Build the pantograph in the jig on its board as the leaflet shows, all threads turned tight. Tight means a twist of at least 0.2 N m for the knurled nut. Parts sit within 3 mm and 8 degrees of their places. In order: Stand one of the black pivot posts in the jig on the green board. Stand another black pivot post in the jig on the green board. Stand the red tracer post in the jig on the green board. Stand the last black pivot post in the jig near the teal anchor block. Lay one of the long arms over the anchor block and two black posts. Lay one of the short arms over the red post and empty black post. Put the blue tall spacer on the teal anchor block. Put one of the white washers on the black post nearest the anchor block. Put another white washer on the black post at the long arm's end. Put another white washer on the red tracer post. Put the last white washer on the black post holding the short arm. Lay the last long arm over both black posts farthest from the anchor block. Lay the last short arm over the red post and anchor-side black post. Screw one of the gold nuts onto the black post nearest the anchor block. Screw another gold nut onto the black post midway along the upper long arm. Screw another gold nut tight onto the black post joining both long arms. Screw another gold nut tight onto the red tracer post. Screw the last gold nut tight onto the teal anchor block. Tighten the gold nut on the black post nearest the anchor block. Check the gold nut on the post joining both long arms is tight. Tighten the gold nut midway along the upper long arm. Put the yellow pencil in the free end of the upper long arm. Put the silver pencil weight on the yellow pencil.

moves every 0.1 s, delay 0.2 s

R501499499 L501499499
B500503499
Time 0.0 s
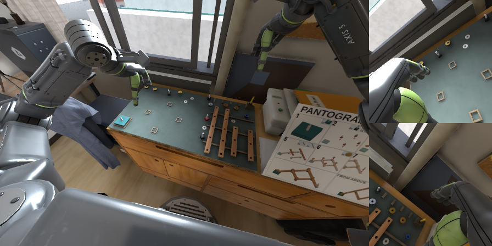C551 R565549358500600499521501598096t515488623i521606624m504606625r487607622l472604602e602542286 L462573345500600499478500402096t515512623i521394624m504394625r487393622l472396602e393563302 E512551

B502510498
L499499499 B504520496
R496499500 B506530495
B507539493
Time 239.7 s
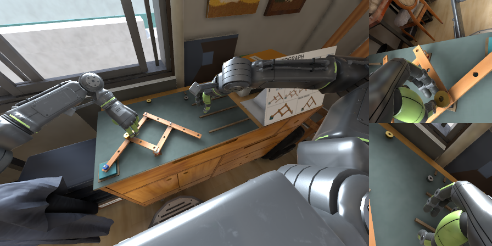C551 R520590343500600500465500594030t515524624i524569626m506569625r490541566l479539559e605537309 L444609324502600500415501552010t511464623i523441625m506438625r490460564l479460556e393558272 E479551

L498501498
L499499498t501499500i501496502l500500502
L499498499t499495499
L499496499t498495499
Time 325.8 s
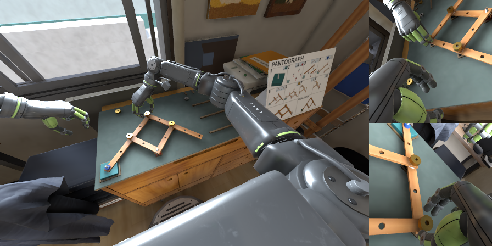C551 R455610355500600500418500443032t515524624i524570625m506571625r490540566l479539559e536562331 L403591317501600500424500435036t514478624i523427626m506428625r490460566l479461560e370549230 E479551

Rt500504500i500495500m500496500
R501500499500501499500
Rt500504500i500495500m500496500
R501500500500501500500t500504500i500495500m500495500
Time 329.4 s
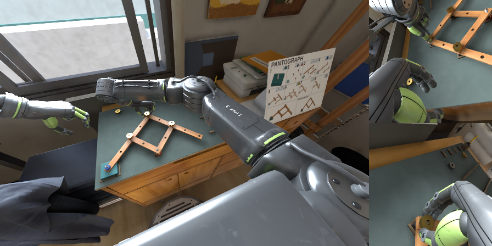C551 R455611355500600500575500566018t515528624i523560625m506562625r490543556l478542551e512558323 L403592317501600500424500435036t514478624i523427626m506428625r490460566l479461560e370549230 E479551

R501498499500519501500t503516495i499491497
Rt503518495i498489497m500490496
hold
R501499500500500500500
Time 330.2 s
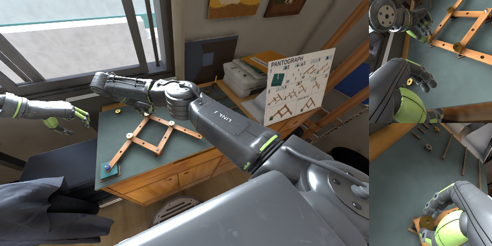C551 R455611355501600500594499535018t514528624i523560626m506562625r490543556l478542551e501557316 L403592317501600500424500435036t514478624i523427626m506428625r490460566l479461560e370549230 E479551

Rt503514496i498493497m500493497
R501498499500498500500t501505499i499498499m500497499
R501498499500497500500t500499500i500501500m500501500
R501498500500496501500t500497500i500503500m499503500
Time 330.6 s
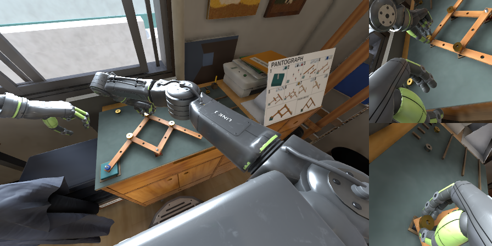C551 R455611355501600500593499536019t515528624i524560625m507562625r490543556l478542551e501557316 L403592317501600500424500435036t514478624i523427626m506428625r490460566l479461560e370549230 E479551

R501498500500494501500t500495500i500504500m499505500
R501498500500480500500t500493500i500510500m500508500r500498503l501498503
R502499500501465500500t500498500i500507500m500506500r500497504l500499503
R503499500500456500500m500503500r500498506l500499504e537492523
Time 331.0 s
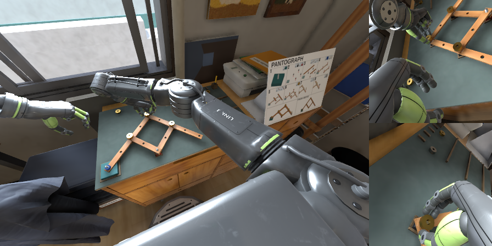C551 R455611355500600500589500545027t515524624i524565625m506566625r490543556l478542551e503557317 L403592317501600500424500435036t514478624i523427626m506428625r490460566l479461560e371549230 E479551

R502499499500452500500l500499502
R500499499500450500500r500500503l501498504
R501501498499449500500r500500502l501499504e543491517
R500498498499449500500r500500502l501499504
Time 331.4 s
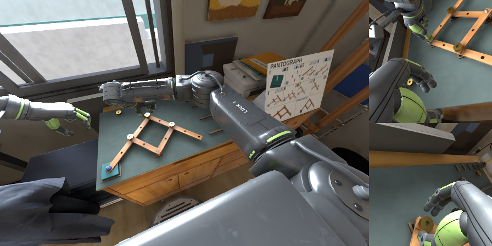C551 R455613355500600500541500591033t515523624i524571625m506571626r490540562l478540555e519556327 L404593317501600500424500435036t514478624i523427626m506428625r490460566l479461560e370549230 E479551

R501498498500449500500r500500502l500500502
R501497499500450500500r500500502l500500501e541497507
R502499500500450500500
R501499500499454500500
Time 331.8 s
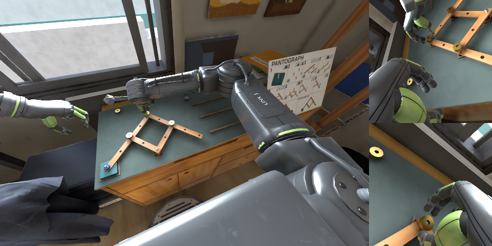C551 R455610355501600500466500594033t515523624i524571625m506571625r490540565l479539559e538551333 L403591317501600500424500435036t514478624i523427626m506428625r490460566l479461560e370549230 E479551

R501500499499458500500e519498501
R500499499500461501500
R500498500500463501500
R501500500499464500500
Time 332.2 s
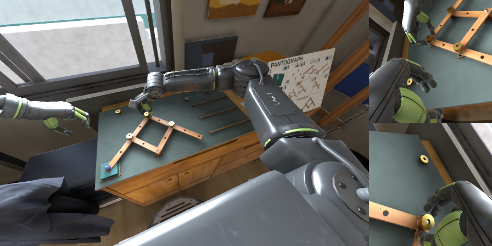C551 R455612355501600500414501552033t515523624i524571625m506571625r490540566l479539560e550551334 L403592317501600500424500435036t514478624i523427626m506428625r490460566l479461560e370549230 E479551

R501499500500463500500
R501499499500462500500e485526498
R502499499500460500500
R502499499500458500500
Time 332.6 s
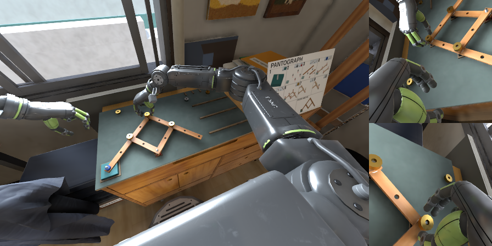C551 R455611355501600500400501499033t515523624i524571625m506571625r490540566l479539560e550556333 L403592317501600500424500435036t514478624i523427626m506428625r490460566l479461560e370549230 E479551

R501497499500468501500
R501499498500484501500
hold
hold
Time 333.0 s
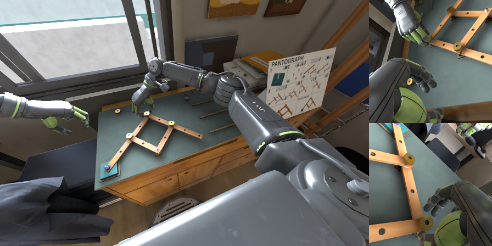C551 R455610355500600500413500451033t515523624i524571625m506571625r490540566l479539560e539562332 L403591317501600500424500435036t514478624i523427626m506428625r490460566l479461560e370549230 E479551

hold
hold
R501500500t500504500i500495500m500495500
R501501500500501500500
Rt500504500i500494500m500495500
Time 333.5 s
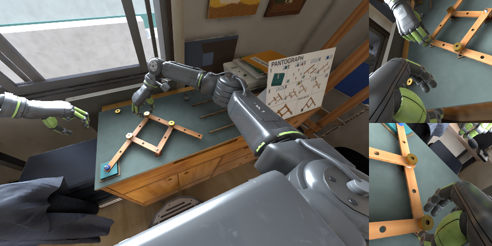C551 R455610355500600500414500450033t515523624i524571625m506571625r490540566l479539560e538562332 L403591317501600500424500435036t514478624i523427626m506428625r490460566l479461560e370549230 E479551

R502499500501501500500t500501500i500494500m500495500
Rt500498500i500494500m500495500
R501499499500501500500t500498500i500494500m500494500
Ri500500499m500494499
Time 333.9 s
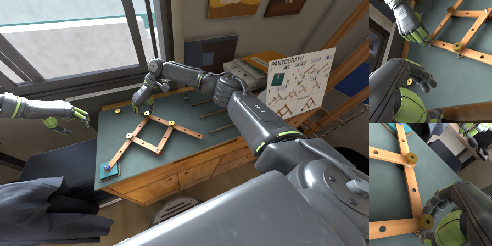C551 R455611355500600500413500451024t515526624i524564626m506565626r490540566l479539560e538562332 L403591317501600500424500435036t514478624i523427626m506428625r490460566l479461560e370549230 E479551

Rt500501500i499498499m500499499
R502499500500501500500t501513497i499493497m500495497r500500499l500500499
Rt502523494i498488497m500491496r500500497l501500497
Rt502519495i498490497m500491496
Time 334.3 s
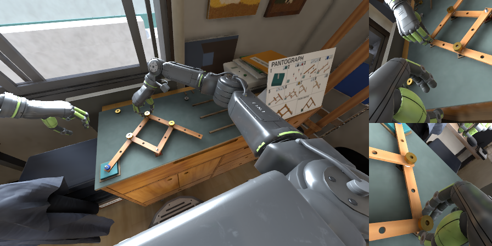C551 R455611355500600500413500451022t514524624i524561625m506560626r490540566l479539560e539562332 L403591317501600500424500435036t514478624i523427626m506428625r490460566l479461560e370549230 E479551

Rt502521494i498488496m499490495r500500497
R501499499500501500500r500500497l501500497
R501499499500503500500m499490496
R501499499500513500500t503521494r500500497
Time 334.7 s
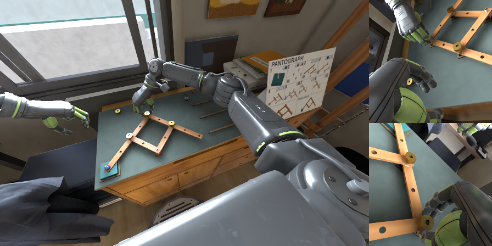C551 R455611355500600500412500452019t514527624i524560625m506560625r490540563l479539557e539562332 L403591317501600500424500435036t514478624i523427626m506428625r490460566l479461560e370549230 E479551

R501499500500524500500r500501497l500500498
R502499500501529500500
R502499500501530501500
R502499500500530501500t504524492i497487495m500489494r500501498l500501498
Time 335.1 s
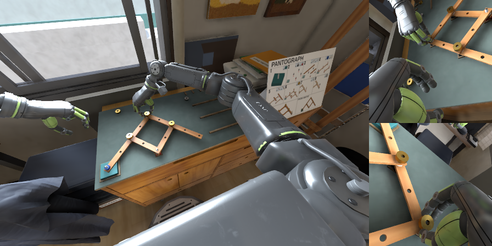C551 R455611355501600500405501470018t514527624i525559625m505560625r490540559l479539554e544562333 L403591317501600500424500435036t514478624i523427626m506428625r490460566l479461560e370549230 E479551

R502499500500530500500t504527491i497486495m500487494
R501499500500530500500t505529489i496485494m500486493
R501499500500530500500r499501499l500501499
R501499500500530501500e499490500
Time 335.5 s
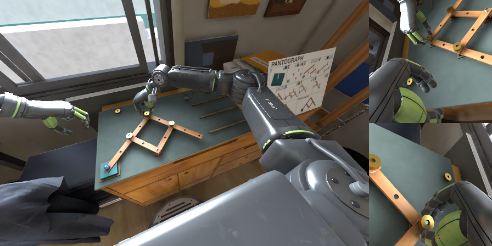C551 R455611355501600500401501514018t514527624i525559625m506560625r490541557l479540552e551558333 L403591317501600500424500435036t514478624i523427626m506428625r490460566l479461560e370549230 E479551

R501499500500528501500i498484494r499501499
R501499500500518500500
hold
hold
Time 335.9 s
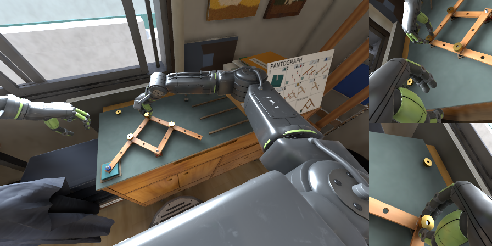C551 R455613355500600500416500555018t515527624i524559625m506560625r490542556l478541551e551556333 L403593317501600500424500435036t514478624i523427626m506428625r490460566l479461560e370549230 E479551

hold
R501498499500509501500
R501498499500518501500
R501499500500522500500
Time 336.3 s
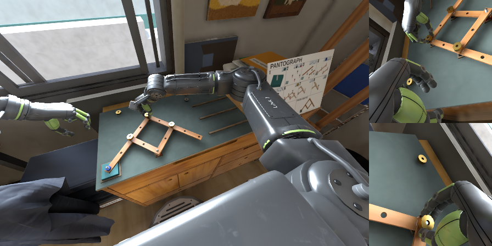C551 R455613355501600500420501559017t515527624i525558625m507560625r490542556l478541551e550556333 L403593317501600500424500435036t514478624i523427626m506428625r490460566l479461560e370549230 E479551

R501499500500520500500
R501498499500512500500
R501498499500505500500
hold
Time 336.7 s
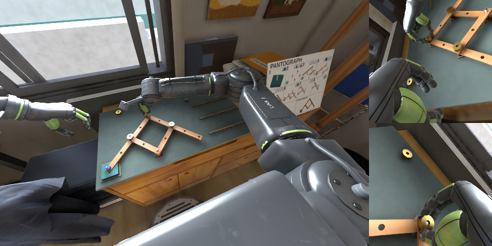C551 R455613355500600500440500580017t514527624i525558625m507561625r490542556l478541551e547557333 L403593317501600500424500435036t514478624i523427626m506428625r490460566l479461560e370549230 E479551

hold
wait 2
Rt507529489r500501500l500501500
hold
hold
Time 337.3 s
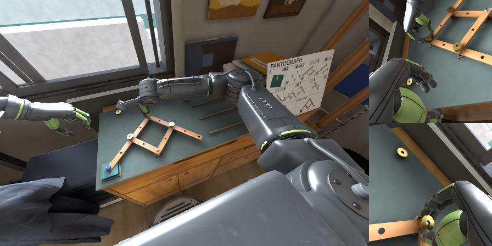C551 R455613355501600500443500582017t514527624i525558625m507561625r490542556l478541551e546557333 L403593317501600500424500435036t514478624i523427626m506428625r490460566l479461560e370549230 E479551

R501498499500509500500
R501498499500517500500
R501498499500520500500e484499498
R501498499500519500500
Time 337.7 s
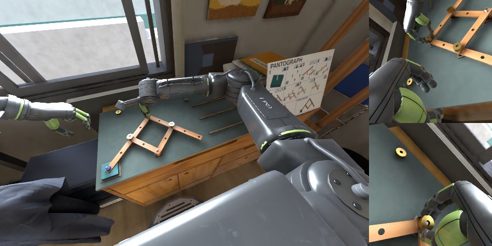C551 R455613355501600500448501585017t515528624i525558625m507561625r490543556l478542551e545557333 L403593317501600500424500435036t514478624i523427626m506428625r490460566l479461560e370549230 E479551

R501498499501512500500
R501499499
R501499499500501500500
hold
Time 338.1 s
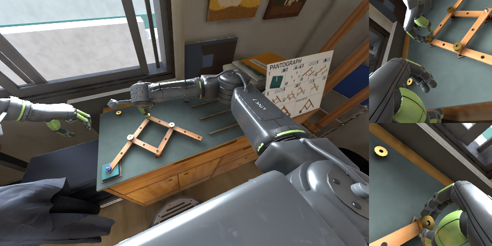C551 R455614355501600500470500596017t515528624i525558625m507561625r490543556l478542551e539558332 L403595317501600500424500435036t514478624i523427626m506428625r490460566l479461560e370550230 E479551

R501499499500502500500
R501499499500508500500
R501499499500515500500
R501499499500518500500
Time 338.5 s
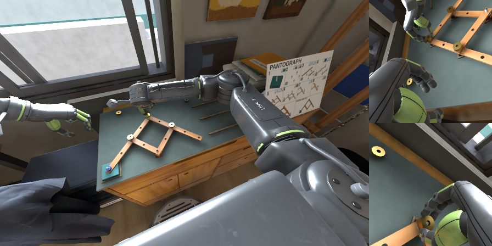C551 R455614355501600500474500596017t515528624i525558625m507561625r490543556l478542551e539558332 L403594317501600500424500435036t514478624i523427626m506428625r490460566l479461560e370550230 E479551

R501499499500517500500
R501499499500511500500t508529489i496486494
hold
hold
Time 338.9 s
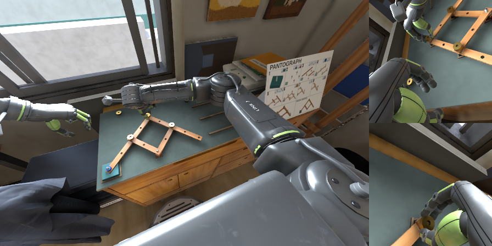C551 R455614355501600500497500600017t513528624i525557625m507562625r490543556l478542551e533559331 L403594317501600500424500435036t514478624i523427626m506428625r490460566l479461560e370550230 E479551

R502498499500506501500
R502498499500511501500
R501499499500513500500
R501499499500512500500
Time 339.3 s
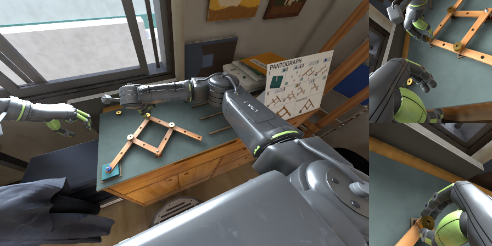C551 R455614355500600500504500600017t514528624i525558625m507562625r490543556l478542551e532559331 L403594317501600500424500435036t514478624i523427626m506428625r490460566l479461560e370550230 E479551

R501498499500508500500
hold
hold
R502499499500505500500e495496499
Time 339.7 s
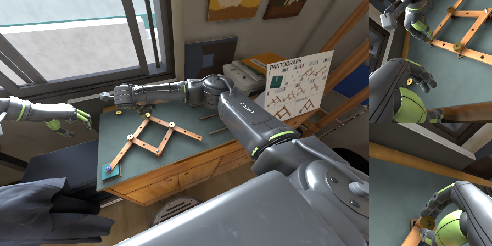C551 R455614355500600500518500598017t514528624i525557625m507562625r490543556l478542551e528560329 L403594317501600500424500435036t514478624i523427626m506428625r490460566l479461560e370550230 E479551

R502499499500509500500t509529489e489499497
R501498499500511500500
R501498499500511500500
R502499499500507500500
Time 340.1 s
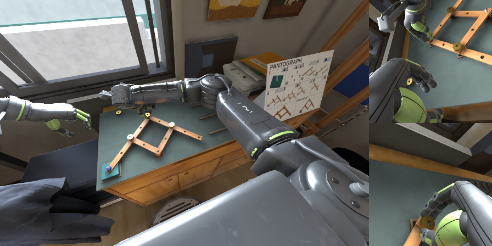C551 R455614355501600500526500597017t514528624i525557625m507562625r490543556l478542551e526560329 L403594317501600500424500435036t514478624i523427626m506428625r490460566l479461560e370550230 E479551

hold
hold
R502498499500507500500
R502498499500512500500
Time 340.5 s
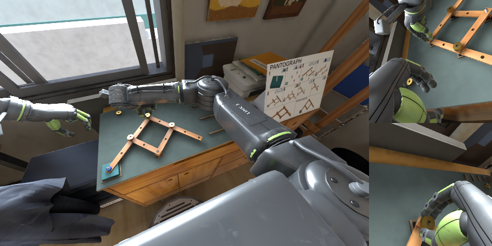C551 R455614355501600500534500594017t514528624i525557625m507562626r490543556l478542551e523560328 L403594317501600500424500435036t514478624i523427626m506428625r490460566l479461560e370550230 E479551

R501499499500509500500
hold
hold
R502498499500505501500t510528489m498483493
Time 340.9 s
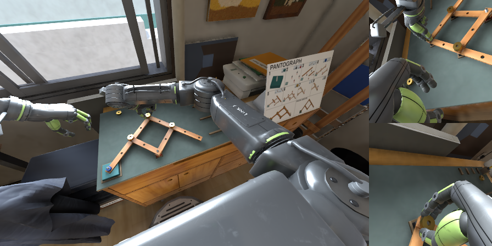C551 R455614355501600500544500590017t514528624i525557625m507562626r490543556l478542551e521561327 L403594317501600500424500435036t514478624i523427626m506428625r490460566l479461560e370550230 E479551

R502498499500509501500
R501499499500507500500
Ri496485493m501485493
R502498499
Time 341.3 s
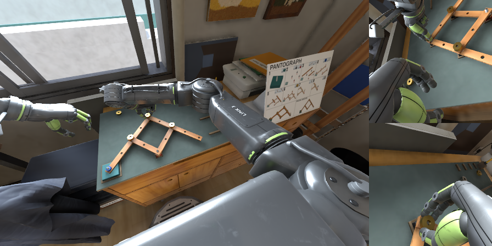C551 R455614355500600500550500586016t514529624i525557625m504561626r490543556l478542551e519561326 L403594317501600500424500435036t514478624i523427626m506428625r490460566l479461560e370550230 E479551

hold
Rt507521493i496488495m499488495
Rt502508498i498496498m499496498
Rt500499500i500501500m499501500
Rt500497500i500503500m500503500
Rt501495500i500505500m500504500
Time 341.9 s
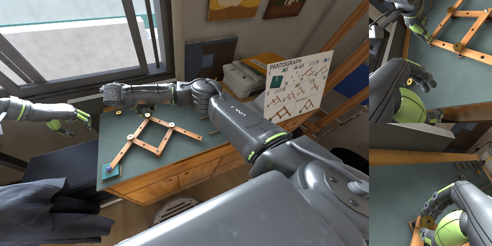C551 R455614355501600500551500586017t515528624i525558625m506562626r490543556l478542551e519562326 L403594317501600500424500435036t514478624i523427626m506428625r490460566l479461560e370550230 E479551

Rt501493500i500512500m501509499r500498503l501498502
Rt500496500i499512500m501507499l500499503
Rt500500501i498507501m501504500r500498507l500499504
Ri498501500r500500504l500499503
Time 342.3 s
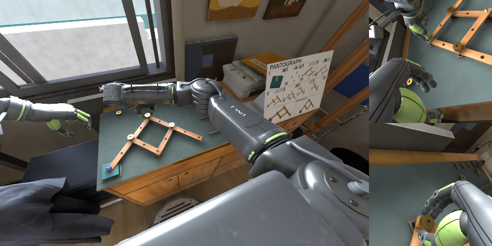C551 R455614355501600500551500586028t515523624i526564625m506567626r490543556l478542551e519561326 L403594317501600500424500435036t514478624i523427626m506428625r490460566l479461560e370550230 E479551

Rm500499500r500500503l501498504
Rt500501500i500499500r500500502
Rr500500502l501499503
Rr500500502
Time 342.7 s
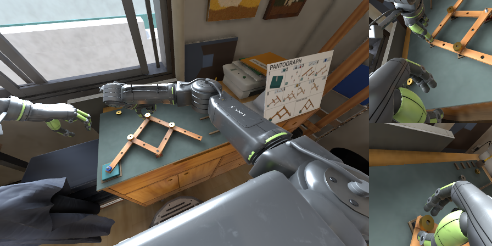C551 R455614355501600500551500586033t515523625i524571625m507571625r490541562l478540556e519561326 L403594317501600500424500435036t514478624i523427626m506428625r490460566l479461560e370550230 E479551

R502497499t500499500i500501500m500501500r500500502
R503488501l500500501e501492501
R508480504500497500500e509479506
R522482513500490500500t500499500m500501500r500499501e529477513
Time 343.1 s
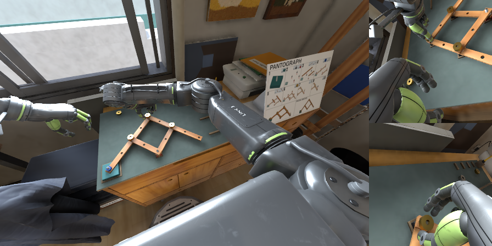C551 R456613355501600500551500586033t515523625i524571625m506571625r490541565l479539559e519561326 L403594317501600500424500435036t514478624i523427626m506428625r490460566l479461560e370550230 E479551

R537489522500485500500e548487516
R545493528500482501500e558491515
R547499529500481500500
R548499528500480500500
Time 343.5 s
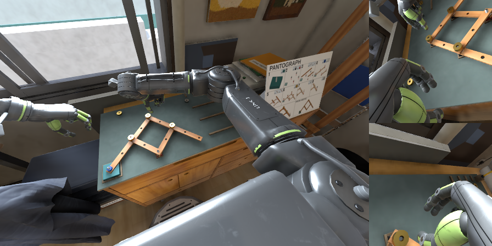C551 R467607362500600500537500593035t515522625i524571625m506572625r490540566l478539559e531555331 L404595317501600500424501435036t514478624i523427626m506428625r490460566l479461560e371550230 E479551

R546496528500479500500
R547499529500479500500
R547500529500479500500
R547501529500479500500
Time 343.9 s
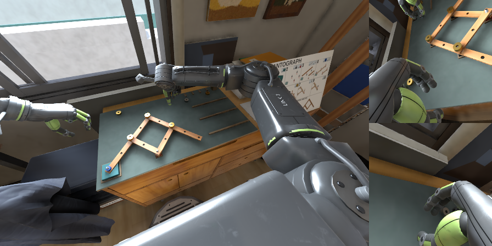C551 R487606375500600500506500600035t515522625i524572625m506572625r490540566l478539559e557552333 L403594317501600500424500435036t514478624i523427626m506428625r490460566l479461560e370550230 E479551

R546503529500480500500
R546503529500480500500
R546503528500480500500
R546504528500480500500e524501488
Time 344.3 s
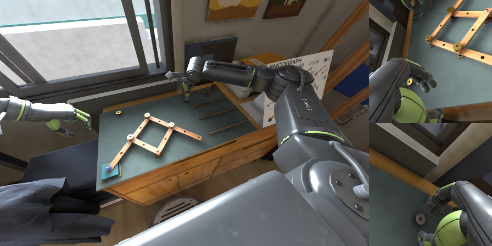C551 R507607388500600500476500597035t515522625i524572625m506572625r490540566l478539559e578554328 L403594317501600500424500435036t514478624i523427626m506428625r490460566l479461560e370550230 E479551

R546505529501479500500e515503492
R546505529501479500500e508505495
R543506526501481500500
R531509518500486500500
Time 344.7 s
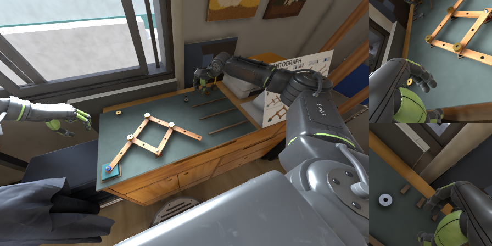C551 R527610400500600500448500585035t515522625i524572625m506572625r490540566l478539559e589556323 L403594317501600500424500435036t514478624i523427626m506428625r490460566l479461560e370550230 E479551

R517510510500491499500
R506506503
R502501500501499500500
hold
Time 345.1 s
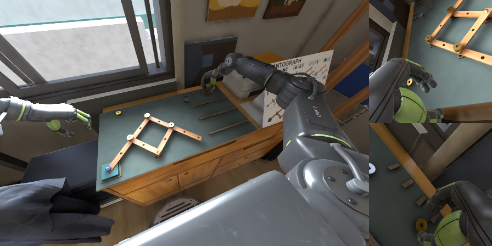C551 R538614408500600499433501574035t515522625i524572625m506572625r490540566l478539559e588559323 L403594317500600500424500435036t514478624i523427626m506428625r490460566l479461560e370550229 E479551

hold
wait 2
R499499499
R498499499
hold
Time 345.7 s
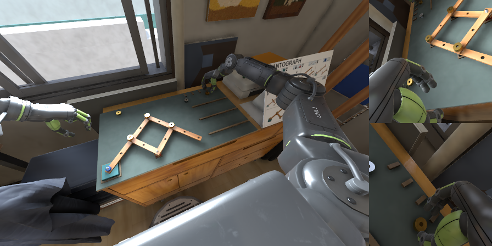C551 R539614408500600500433500574035t515522625i524572625m506572625r490540566l478539559e588559323 L403594317501600500424500435036t514478624i523427626m506428625r490460566l479461560e370550230 E479551

hold
hold
R501505500e498508501 Le500506501
R502512501
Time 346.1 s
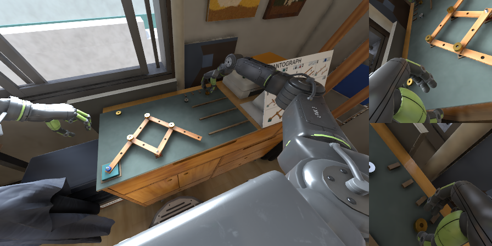C551 R538614408500600500433500574035t515522625i524572625m506572625r490540566l478539559e588559323 L403594317501600500424500435036t514478624i523427626m506428625r490460566l479461560e370550230 E479551

R501514500
R500510500500500500500
R500507498
R500501499
